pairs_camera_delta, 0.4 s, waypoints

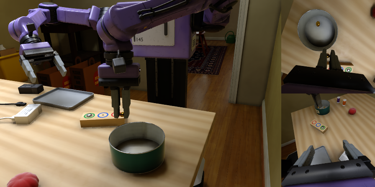R -307 -64 744, 54 80 -26, -69 25 -68, 94. L -48 47 564, 2 96 26, -100 0 10, 14. Camera 1126, -5 -92 -39

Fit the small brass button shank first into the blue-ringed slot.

R: position x=+0 y=+0 z=+0 | L: position x=-64 y=-12 z=+89 rotation rx=-12.6 ry=-1.9 rz=-0.4 grip=-14
